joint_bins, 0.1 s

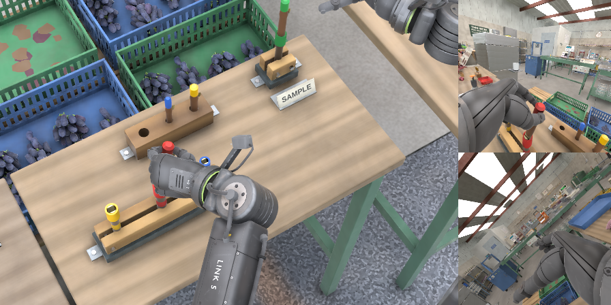R joints 41 65 -39 141 4 -62 157, 520 -188 451, 73 68 -5, 68 -73 1, 81, tips 13 -10 103, 18 89 104, 3 90 105, -11 90 102, -24 88 86. L joints 41 32 -58 113 -6 -75 120, 588 79 230, 59 -47 -65, -72 -67 -17, 6, tips 14 -27 104, 14 -53 105, 6 -38 53, -8 -36 47, -17 -33 44. Torso joints 799. Camera 149 473 1238, 31 -39 -87, -76 -65 2

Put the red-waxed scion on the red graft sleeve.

128 128 128 128 128 128 128 255 128 128 128 128 128 128 128 128 128 128 128 128 128 128 128 127 129 129 128 130 131 130 0 128 128 128 128 128 128 128 128 128 128 128 128 128 128 128 128
